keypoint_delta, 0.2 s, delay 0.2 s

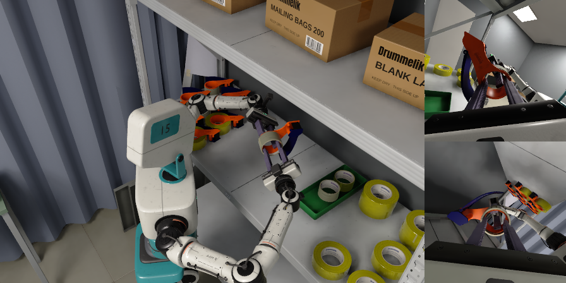R 197 1019 1112, -12 0 99, -82 57 -9, 46. L 192 1021 1149, 12 1 -99, -81 -58 -10, 44. Base. Camera 1301, -2 66 75, 100 3 0

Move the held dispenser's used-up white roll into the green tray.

R499500499517488502482513498 L500500497487491498510507500 B500500500
